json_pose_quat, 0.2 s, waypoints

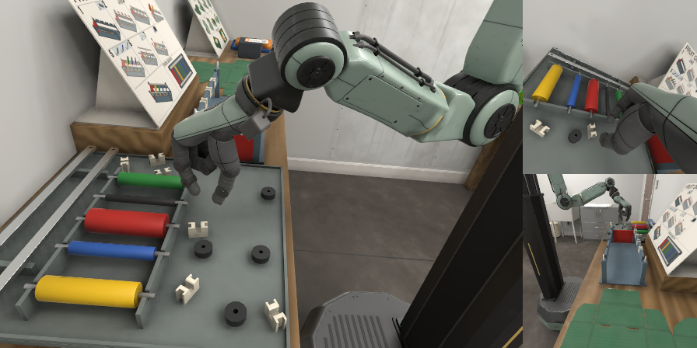R 548 112 963, 0 -1 -100, 90 -44 1, 11, tips 19 34 148, 21 77 150, 8 52 89, -13 48 80. Base. Camera 485 516 1268, -4 -83 -55, -100 0 8
{"arm": {"position": [0.548, 0.112, 0.963], "rotation": [0.004, 0.848, 0.530, -0.001], "gripper": 0.011, "thumb": [0.019, 0.034, 0.148], "index": [0.021, 0.077, 0.150], "middle": [0.008, 0.052, 0.089], "ring": [-0.013, 0.048, 0.080]}, "base": [0.000, 0.000, 0.000]}

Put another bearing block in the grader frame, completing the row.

{"arm": {"position": [0.550, 0.175, 0.956], "rotation": [-0.002, 0.855, 0.519, 0.000], "thumb": [0.019, 0.035, 0.148], "ring": [-0.013, 0.048, 0.079]}}
